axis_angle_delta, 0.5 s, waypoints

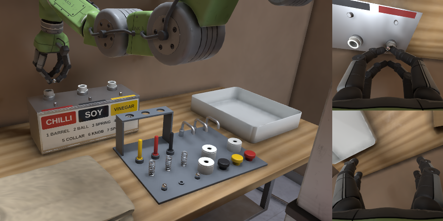R 719 -232 257, 0 0 -100, 39 92 0, 126, tips 18 -74 147, 18 74 147, -18 74 147, -18 -74 147. L 671 305 221, 23 3 -97, -12 99 0, 10, tips 19 13 147, 18 -13 147, -18 -6 146, -18 6 146. Base. Camera -247 536 501, 74 -55 -39, -57 -82 6

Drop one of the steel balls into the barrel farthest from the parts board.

right position: 0.0 0.0 0.0; rotation: 0.60 0.80 0.03 0.1
left position: 2.4 1.3 -1.1; rotation: 0.12 -0.51 0.85 1.8; gripper: 0.0; thumb: 0.0 -0.4 -0.1; index: 0.0 0.7 -0.2; middle: 0.0 0.3 -0.1; ring: 0.0 -0.3 -0.1
base: 0.0 0.0 0.0
